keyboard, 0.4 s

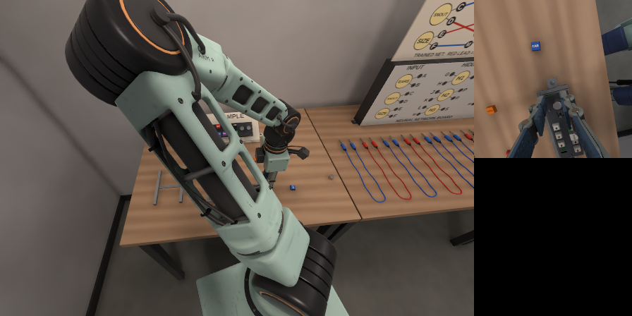R 105 591 388, -1 100 0, 11 0 -99, 27. Base. Camera 665, 0 77 64, 100 0 0

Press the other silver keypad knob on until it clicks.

> d111 r1 w29 z11
